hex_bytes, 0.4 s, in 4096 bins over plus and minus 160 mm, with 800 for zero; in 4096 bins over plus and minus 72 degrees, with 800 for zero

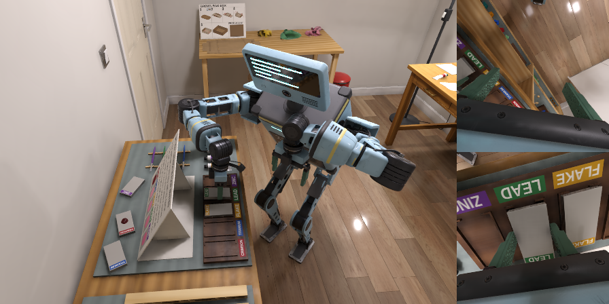R -48 923 887, -5 99 -10, 7 -10 -99, 58. L 209 758 808, 0 100 0, 75 0 -66, 110. Base. Camera 972, -1 63 78, 100 1 0

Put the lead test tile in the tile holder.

8157F0824847831801854800800800800800800000800800800
